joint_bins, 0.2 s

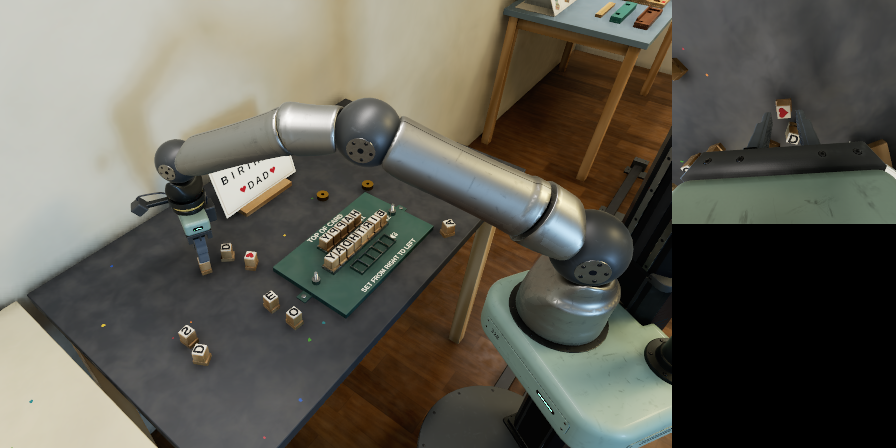R joints 36 62 -2 54 2 65 -43, 597 -412 47, 0 0 -100, 9 -100 0, 34. Torso joints 486. Base. Camera 594 367 786, -26 -69 -68, -93 36 0

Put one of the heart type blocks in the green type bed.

128 131 128 127 128 126 130 79 128 128 128 128
